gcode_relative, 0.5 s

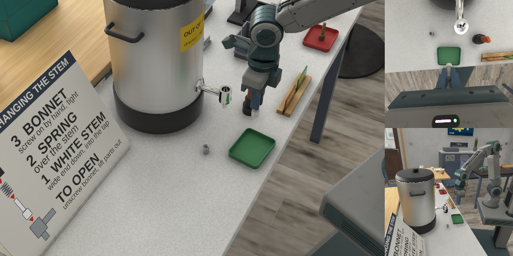R 399 224 177, 0 0 -100, 36 -93 0, 9. Camera -207 962 1105, 51 -45 -73, -66 -76 1

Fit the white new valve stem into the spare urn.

G91 G1 X87.3 Y1.2 Z35.5 A0.1 B-0.3 C0.1 S0.0
